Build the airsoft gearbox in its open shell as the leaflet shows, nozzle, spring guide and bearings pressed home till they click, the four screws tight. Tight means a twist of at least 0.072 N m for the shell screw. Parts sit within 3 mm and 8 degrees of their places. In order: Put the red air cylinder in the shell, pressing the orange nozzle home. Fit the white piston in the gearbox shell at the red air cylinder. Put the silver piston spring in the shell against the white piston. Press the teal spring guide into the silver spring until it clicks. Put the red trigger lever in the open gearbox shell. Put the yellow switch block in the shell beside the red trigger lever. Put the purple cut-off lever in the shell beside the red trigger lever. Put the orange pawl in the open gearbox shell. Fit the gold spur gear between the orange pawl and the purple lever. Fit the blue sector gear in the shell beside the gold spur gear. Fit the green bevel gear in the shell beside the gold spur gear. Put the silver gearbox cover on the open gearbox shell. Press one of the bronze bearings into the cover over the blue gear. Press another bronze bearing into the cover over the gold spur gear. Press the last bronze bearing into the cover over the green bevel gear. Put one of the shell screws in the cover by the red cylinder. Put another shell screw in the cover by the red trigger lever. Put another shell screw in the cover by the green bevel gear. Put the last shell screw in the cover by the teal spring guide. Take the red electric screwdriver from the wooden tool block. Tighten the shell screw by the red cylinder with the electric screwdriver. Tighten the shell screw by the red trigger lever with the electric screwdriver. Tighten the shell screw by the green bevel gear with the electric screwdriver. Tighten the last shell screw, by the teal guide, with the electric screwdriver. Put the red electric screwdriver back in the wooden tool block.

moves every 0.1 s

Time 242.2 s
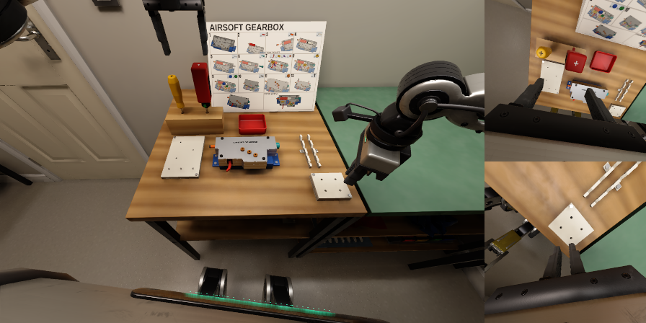C552 R560586309500600500547500588016e618526268 L462542367500600501600500502080e420507311 E506552

L484518453
L484530451
L485539452
L487545457
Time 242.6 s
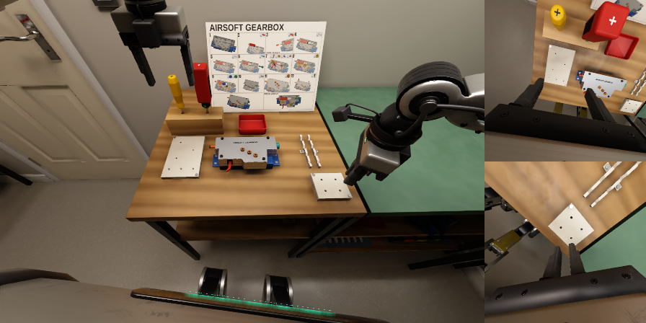C552 R560586309500600500547500588016e618526268 L455552347499600501600501503080e400513303 E506552

L489549463
L491547471e477518484
L495537483e488512491
L498524493
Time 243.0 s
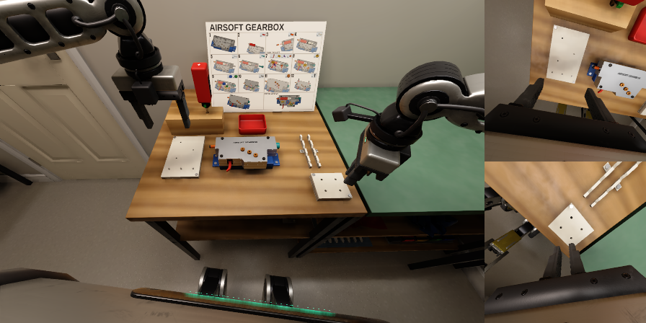C552 R560586309500600500547500588016e618526268 L452571335500600501600500503080e391520297 E506552

L500512498
hold
hold
hold
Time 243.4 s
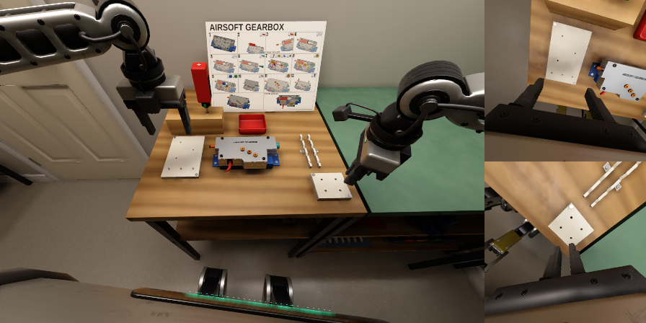C552 R560586309500600500547500588016e618526268 L451574335500600500600500503080e390521297 E506552

hold
hold
hold
hold
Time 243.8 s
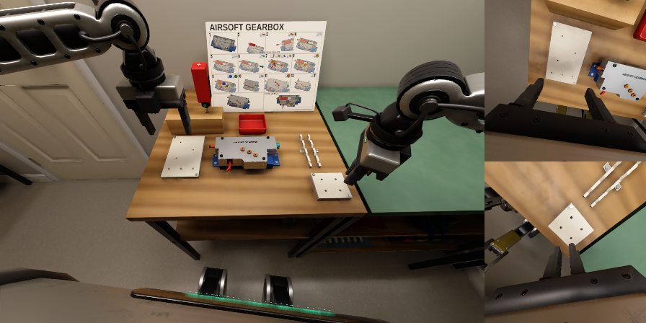C552 R560586309500600500547500588016e618526268 L451574335500600500600500503080e390521297 E506552

hold
hold
hold
hold
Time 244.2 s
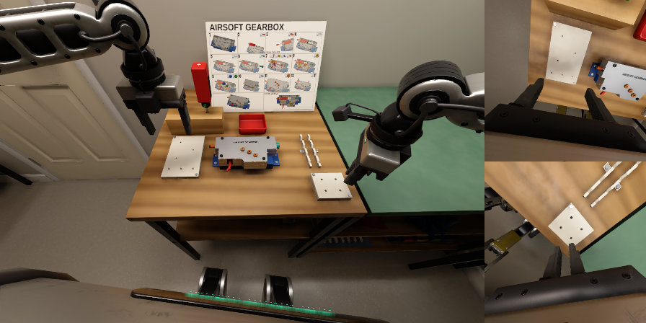C552 R560586309500600500547500588016e618526268 L451574335500600500600500503080e390521297 E506552

done
